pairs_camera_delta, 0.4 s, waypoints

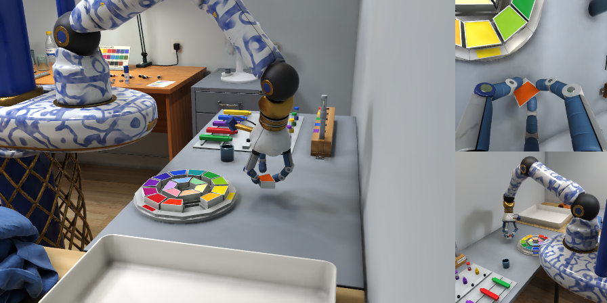R 85 51 1052, -6 74 67, 78 -38 50, 29, tips 0 -24 147, 15 9 145, -21 14 146. Base. Camera 1253, -1 -94 -35

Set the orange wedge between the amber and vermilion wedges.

position x=-50 y=-8 z=-35 rotation rx=-3.8 ry=+25.1 rz=+10.8 grip=-14 thumb thumb_x=+0 thumb_y=+5 thumb_z=-2 index index_x=+0 index_y=+0 index_z=+0 middle middle_x=+5 middle_y=-6 middle_z=-2 | base forward=+0 left=+0 turn_left=+0.0
